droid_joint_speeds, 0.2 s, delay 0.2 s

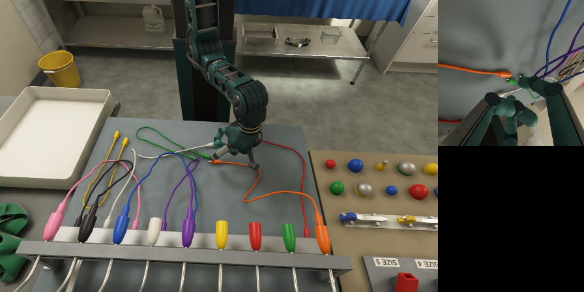R joints -27 0 104 6 -100 127, 335 70 917, -8 -54 -84, -12 -83 55, 34, tips 0 29 106, 20 12 152, -21 12 152. Torso joints 824. Base. Camera 780 67 1526, -61 0 -79, -3 100 3

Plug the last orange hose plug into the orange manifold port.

[-0.01, 0.00, -0.03, 0.00, 0.02, -0.03, 0.77, 0.000, 0.000, 0.000, 0.000, 0.000, 0.000, 0.000, 0.000, 0.000, 0.000, 0.000, 0.000, 0.00]
